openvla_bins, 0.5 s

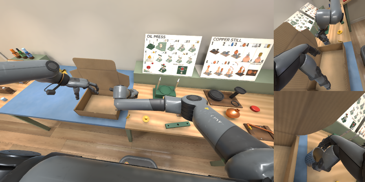R -41 62 707, 0 65 76, 61 -60 51, 52, tips 17 13 124, 27 82 125, 6 81 124, -13 40 59. L -307 21 571, 1 65 76, -88 36 -30, 96, tips 17 13 122, 29 -102 125, 6 -107 124, -13 -40 66. Base. Camera 645, 0 -65 -76

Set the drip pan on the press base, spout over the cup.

133 122 121 129 128 127 98 128 128 128 128 128 128 128 128 128 128 129 127 128 128 128 128 128 128 255 128 128 128 128 128 128 128 128 128 128 128 128 128 128 128
